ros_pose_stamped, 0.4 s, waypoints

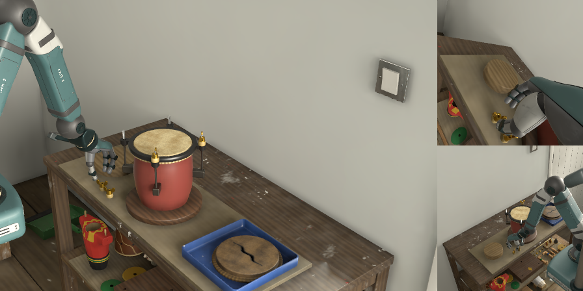R 463 152 71, 0 0 -100, 95 32 0, 37, tips 15 21 124, 24 72 125, 6 73 125. Base. Camera -288 -1314 1029, 56 68 -47, 78 -62 2
pose: {position: {x: 0.4631, y: 0.1524, z: 0.0715}, orientation: {x: -0.584, y: -0.812, z: 0.000, w: 0.001}}
gripper: {position: 0.0366}
thumb: {thumb_x: 0.0152, thumb_y: 0.0212, thumb_z: 0.1243}
index: {index_x: 0.0239, index_y: 0.0725, index_z: 0.1254}
middle: {middle_x: 0.0064, middle_y: 0.0730, middle_z: 0.1252}
base: {forward: 0.0000, left: 0.0000, turn_left: 0.000}

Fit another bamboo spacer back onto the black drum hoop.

pose: {position: {x: 0.4632, y: 0.1526, z: 0.0265}, orientation: {x: -0.583, y: -0.812, z: 0.000, w: 0.001}}
index: {index_x: 0.0238, index_y: 0.0719, index_z: 0.1254}
middle: {middle_x: 0.0063, middle_y: 0.0732, middle_z: 0.1252}
base: {forward: 0.0002, left: 0.0000, turn_left: 0.000}
